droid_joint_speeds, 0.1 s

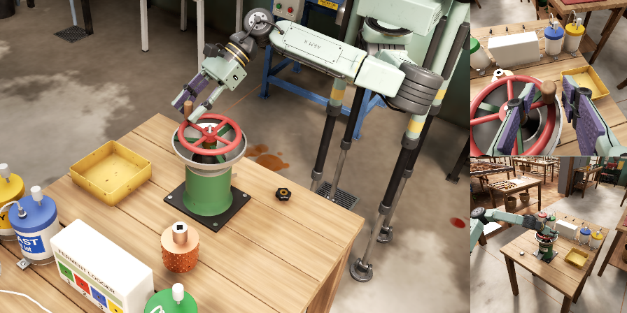R joints -36 107 74 115 117 76 -70, 789 -232 256, 76 -22 -61, -28 -96 0, 42. Torso joints 619. Base. Camera 1479 342 902, -63 -41 -66, -58 81 6

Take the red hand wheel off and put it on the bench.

[0.00, 0.00, -0.01, 0.01, -0.01, 0.00, -0.01, 0.99, 0.000, 0.000, 0.000, 0.00]
